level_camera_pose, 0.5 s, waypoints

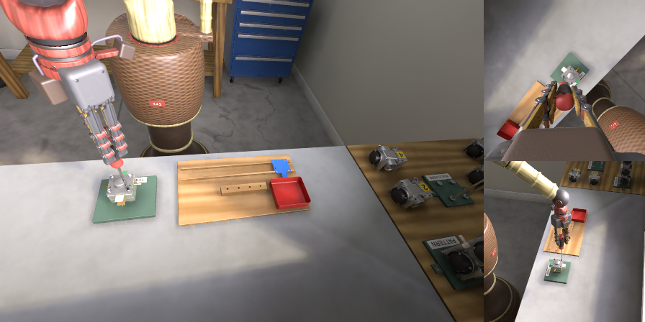R -217 350 295, -4 100 0, -80 -3 59, 31. Camera 601, 10 77 63, 99 -13 0
R446588324496600500420497559031

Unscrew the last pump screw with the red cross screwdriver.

R446588325498600497417497444022
